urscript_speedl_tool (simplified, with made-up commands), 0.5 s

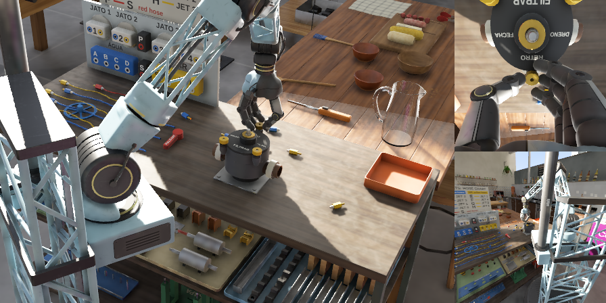R 141 1036 1704, 0 100 0, -84 1 54, 22, tips 0 -20 175, 30 14 176, 0 25 179, -30 13 176. Base. Camera 2010, 2 56 83, 100 -4 0

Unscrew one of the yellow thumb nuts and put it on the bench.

speedl(in_tool([-0.003, 0.001, -0.014, -0.01, 0.00, -0.96]), a=5)
rq_move(243)
set_thumb([0.000, -0.004, 0.002])
set_index([0.000, 0.001, 0.002])
set_middle([0.000, 0.005, 0.002])
set_ring([0.000, 0.002, 0.000])
set_base([0.000, 0.000, 0.000])
